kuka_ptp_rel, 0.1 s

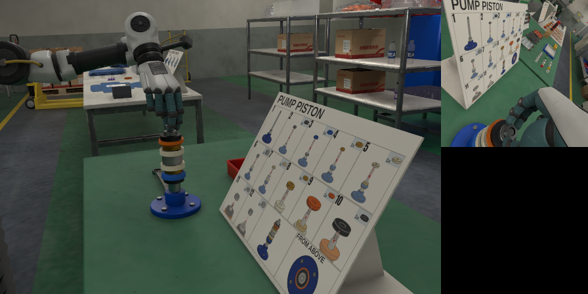R joints 48 14 51 -27 -91 75, 580 -464 1006, 1 0 -100, 5 -100 0, 18, tips 14 29 125, 24 62 125, 7 62 125, -9 40 66, -22 39 60. Torso joints 444. Base. Camera 333 -1316 1209, 38 88 -29, 91 -40 -4

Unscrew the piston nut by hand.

PTP_REL {A1 -2.44, A2 0.74, A3 4.53, A4 2.14, A5 1.49, A6 -6.03}
GRIP(0.0)
SET_thumb({thumb_x 0.9, thumb_y 8.4, thumb_z -3.0})
SET_index({index_x -1.0, index_y -4.7, index_z -1.4})
SET_middle({middle_x -0.1, middle_y -3.9, middle_z -1.5})
SET_ring({ring_x 0.0, ring_y 0.0, ring_z -1.6})
SET_little({little_x 0.4, little_y 0.5, little_z -1.1})
